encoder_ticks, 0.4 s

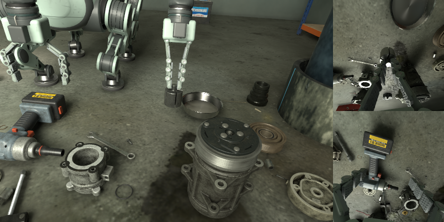R joints 37 8 -72 68 38 -78 58, 481 28 161, 0 0 -100, 0 100 0, 116. L joints -12 25 4 95 27 -67 -2, 443 383 169, 30 -1 -96, 0 100 -1, 15. Torso joints 11. Camera 1010 351 436, -84 2 -54, -2 100 6
2471,2135,1229,2823,2486,1165,2704,116,1916,2336,2093,3124,2351,1286,2028,15,11

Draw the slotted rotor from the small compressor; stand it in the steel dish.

2471,2135,1229,2823,2485,1165,2704,116,1777,2392,2185,3137,2455,1361,1952,0,11
